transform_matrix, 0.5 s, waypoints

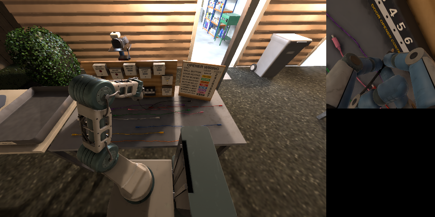R 149 -569 153, 21 -60 -77, -94 -33 0, 2, tips 0 -9 157, 19 0 158, 0 12 156, 24 0 99. Base. Head -90 48. Camera -60 84 726, 0 -67 -74, -100 0 0
matrix: 0.254 -0.943 0.214 0.149 -0.727 -0.332 -0.601 -0.569 0.638 -0.003 -0.770 0.153; gripper: 0.002; thumb: 0.000 -0.009 0.157; index: 0.019 0.000 0.158; middle: 0.000 0.012 0.156; ring: 0.024 0.000 0.099
base: 0.000 0.000 0.000
head: -1.570 0.838

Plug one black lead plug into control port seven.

matrix: 0.035 -0.998 0.045 0.122 -0.672 -0.057 -0.738 -0.597 0.740 -0.004 -0.673 0.129; gripper: 0.000; thumb: 0.000 -0.004 0.155; index: 0.016 0.000 0.157; middle: 0.000 0.006 0.153; ring: 0.023 0.000 0.099
head: -1.569 0.838
